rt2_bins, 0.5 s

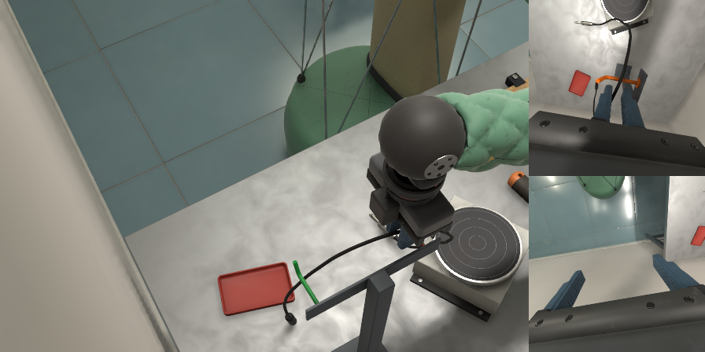R 541 50 548, 0 0 -100, 0 100 0, 110. L 571 740 316, 0 0 -100, 8 100 0, 16. Camera 903 1032 1113, -24 -49 -84, -85 53 -6

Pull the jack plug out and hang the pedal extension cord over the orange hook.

0 128 128 128 128 128 128 0 128 128 146 128 128 128 218
